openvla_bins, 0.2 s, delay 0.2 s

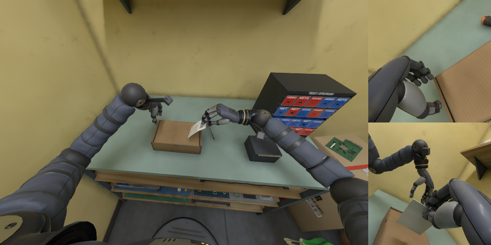R 93 1 534, -78 38 49, -61 -65 -45, 0, tips 15 43 124, 21 54 125, 4 53 126, -12 47 120, -27 51 109. L -128 -24 590, 0 69 72, -11 72 -69, 44, tips 15 -17 124, 21 -76 125, 4 -77 125, -12 -77 121, -28 -79 109. Base. Head 7 46. Camera 576, 0 -70 -72

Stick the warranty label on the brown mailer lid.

96 123 141 127 125 122 0 128 128 128 128 128 128 128 128 128 128 128 128 128 128 128 128 128 128 128 128 128 118 128 128 128 128 128 128 128 128 128 128 128 128 128 128 128 128 128 128 128 128
